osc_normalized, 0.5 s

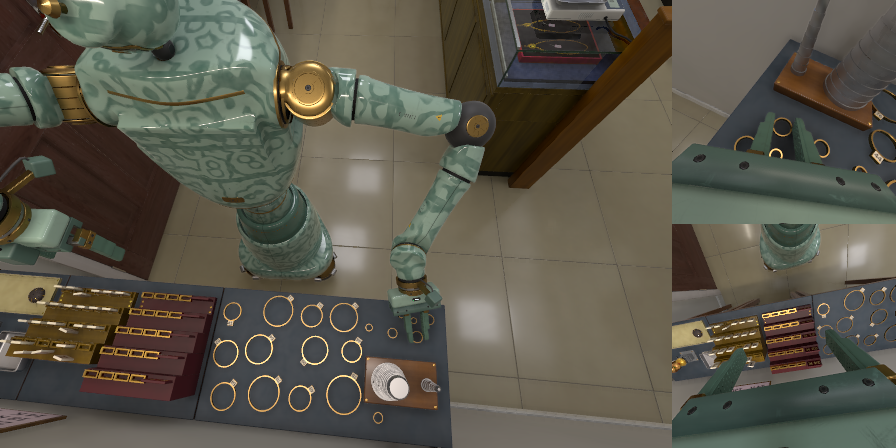R 392 -124 1182, 0 0 -100, 0 100 0, 110. L 478 490 868, 79 17 -59, 22 -98 0, 26. Base. Camera 533 326 1650, -40 -5 -92, -4 100 -4

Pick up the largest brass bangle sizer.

[0.000, 0.000, 0.000, 0.000, 0.000, 0.000, -1.00, 0.020, 0.005, 0.133, 0.001, 0.001, -0.022, 1.00, 0.000, 0.000, 0.000]
